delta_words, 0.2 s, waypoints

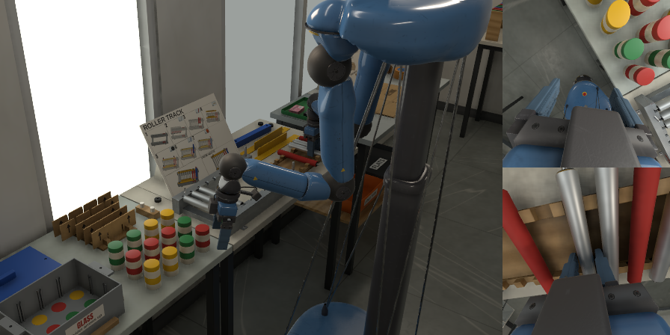R 279 1053 2139, 0 100 0, 58 0 81, 33. L -76 934 1344, -17 99 -3, -19 0 98, 94. Base. Camera 1081, 1 47 88, 100 -2 0

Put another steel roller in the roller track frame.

R right 0 tipaway 0 L right 0 B500500500
